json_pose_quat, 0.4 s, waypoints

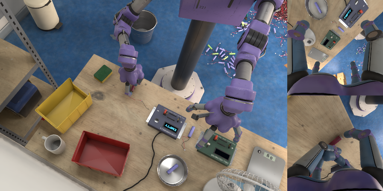R 474 -359 32, 4 12 -99, 18 98 12, 0, tips 0 16 156, 52 0 179, 0 -25 110, -52 0 179. L 737 6 325, 0 0 -100, -44 -90 0, 195, tips 0 110 179, 110 0 179, 0 -110 179, -110 0 179. Camera 1073 -272 1261, -40 -1 -91, -15 99 5
{"right": {"position": [0.474, -0.359, 0.032], "rotation": [0.015, 0.090, 0.994, 0.059], "gripper": 0.000, "thumb": [0.000, 0.016, 0.156], "index": [0.052, 0.000, 0.179], "middle": [0.000, -0.025, 0.110], "ring": [-0.052, 0.000, 0.179]}, "left": {"position": [0.737, 0.006, 0.325], "rotation": [0.001, -0.974, 0.228, 0.000], "gripper": 0.195, "thumb": [0.000, 0.110, 0.179], "index": [0.110, 0.000, 0.179], "middle": [0.000, -0.110, 0.179], "ring": [-0.110, 0.000, 0.179]}}

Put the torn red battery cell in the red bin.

{"right": {"position": [0.475, -0.358, 0.020], "rotation": [0.008, 0.090, 0.995, 0.053], "thumb": [0.000, 0.022, 0.150], "middle": [0.000, -0.026, 0.114]}, "left": {"position": [0.738, 0.006, 0.325]}}
